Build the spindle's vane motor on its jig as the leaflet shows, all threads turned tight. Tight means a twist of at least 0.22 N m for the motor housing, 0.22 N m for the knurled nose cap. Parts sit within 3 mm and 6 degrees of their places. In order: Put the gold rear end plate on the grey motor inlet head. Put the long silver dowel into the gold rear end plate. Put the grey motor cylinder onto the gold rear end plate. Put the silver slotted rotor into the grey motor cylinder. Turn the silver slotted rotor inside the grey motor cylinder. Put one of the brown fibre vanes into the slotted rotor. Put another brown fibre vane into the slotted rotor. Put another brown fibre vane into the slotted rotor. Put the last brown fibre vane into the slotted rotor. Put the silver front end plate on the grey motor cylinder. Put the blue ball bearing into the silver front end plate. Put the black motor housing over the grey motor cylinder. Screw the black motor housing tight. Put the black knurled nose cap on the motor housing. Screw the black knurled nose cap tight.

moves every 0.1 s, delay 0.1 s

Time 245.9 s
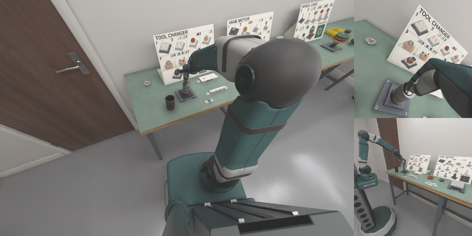C558 R513622395499600500484500599000t517540624i516553625m507545563e536528291

R498500498504480487500
R498500497505480487500t499508497
R498500497505482488500
R499500497504486491500
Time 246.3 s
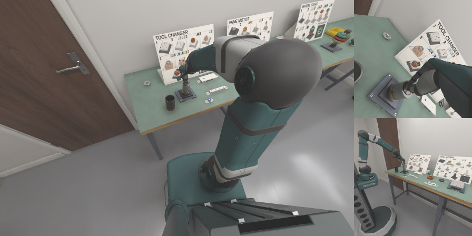C558 R513622394517598508457500590000t516540624i516553625m507545563e536528290

R499500498503490494500
R499500499502495497500
R500500500501498499500
hold
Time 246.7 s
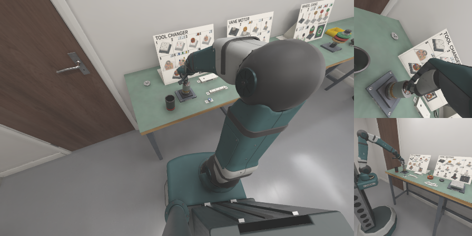C558 R513622394522597513449500586000t516540624i516553625m507545563e536528289

hold
R500500500
hold
hold
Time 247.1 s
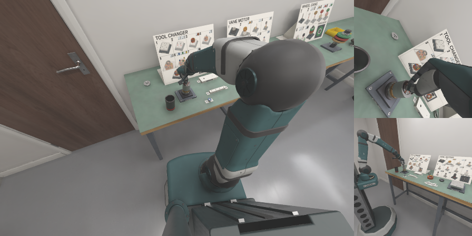C558 R513622394522597513449500586000t516540624i516553625m507545563e536528289

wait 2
R501500501498505503500
R501500501496510507500
R502499501496513508500
R502499501496512508500
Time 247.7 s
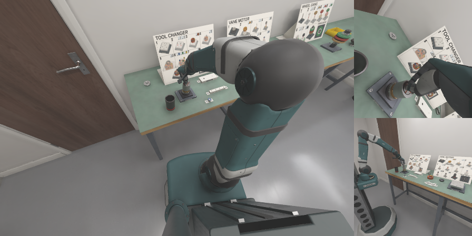C558 R513623394518598509455500589000t516540624i516553625m507545563e536528289

R501500501498508505500
Rt500506498i501494498
Rt500502499i500498499
Rt500499500i500501500
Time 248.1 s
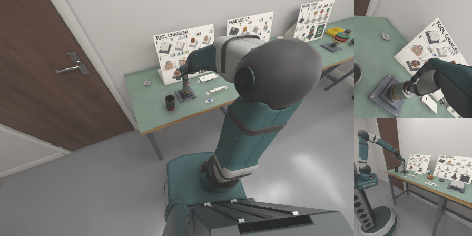C558 R513622394511599504466500594000t516540624i516554625m507545563e536528290

Rt500497500i499503500
Rt500495500i499505500
hold
Rm500500502
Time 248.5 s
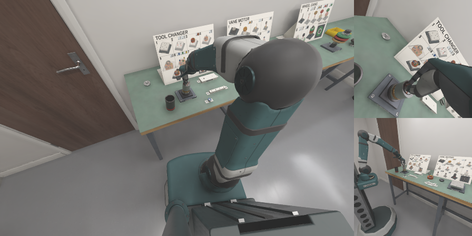C558 R513622394511599504466500594000t515537624i516556625m507545563e536528290

Rt500498500i500502500m500499507
Ri500502500m500500505
Rm500500503
R500498500t500493500i499507500m500498505
